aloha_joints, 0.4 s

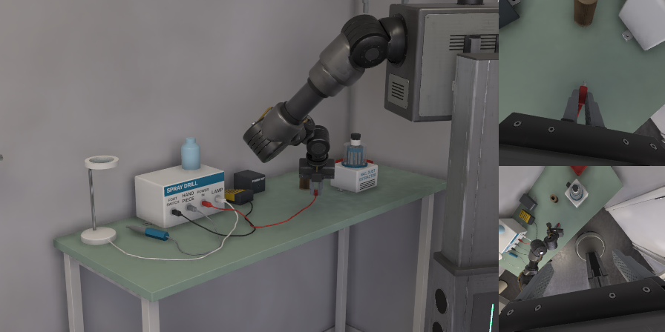R joints 156 -13 -133 82 -27 71 -159, 454 50 631, 0 0 -100, 0 -100 0, 110. L joints 28 36 -48 98 -53 -52 87, 511 231 54, 41 -13 -90, -30 -96 0, 13. Torso joints 932. Camera -1563 910 758, 94 -21 -27, -22 -98 0
[0.482, 0.628, -0.846, 1.705, -0.925, -0.902, 1.520, 0.12, 2.730, -0.229, -2.324, 1.423, -0.479, 1.239, -2.766, 1.00, 0.932]

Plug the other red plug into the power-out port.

[0.573, 0.541, -0.729, 1.453, -0.953, -1.023, 1.746, 0.00, 2.730, -0.228, -2.323, 1.425, -0.479, 1.238, -2.766, 1.00, 0.932]
